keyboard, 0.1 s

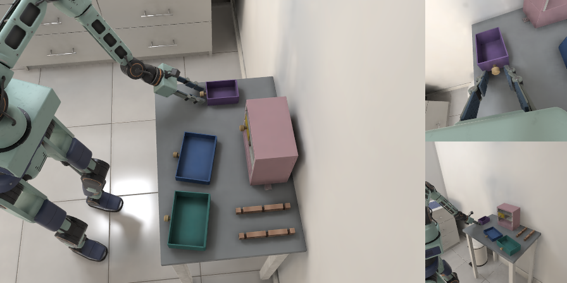R -67 1267 825, 74 67 7, 9 0 -100, 44. Base. Camera 2073, -1 90 44, 100 1 0

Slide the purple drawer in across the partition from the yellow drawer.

> x32
